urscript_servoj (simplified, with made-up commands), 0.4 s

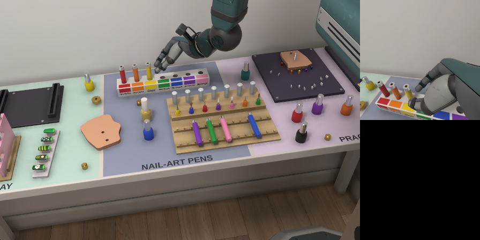R joints -44 77 97 -48 67, 469 441 80, -2 75 -66, 99 -7 -10, 8, tips 15 31 124, 16 63 126, 6 44 72. Torso joints 825. Base. Camera -391 500 674, 72 -9 -68, -17 -98 -5
servoj([-0.7618, 1.3470, 1.6948, -0.8390, 1.1635])
rq_move(234)
set_thumb([0.015, 0.031, 0.124])
set_index([0.016, 0.063, 0.126])
set_middle([0.006, 0.044, 0.072])
set_torso([0.825])
set_base([0.000, 0.000, 0.0000])

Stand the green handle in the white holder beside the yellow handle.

servoj([-0.7844, 1.1442, 1.8438, -0.3801, 1.4694])
rq_move(233)
set_index([0.016, 0.062, 0.125])
set_middle([0.006, 0.043, 0.074])
set_base([0.000, 0.000, 0.0004])
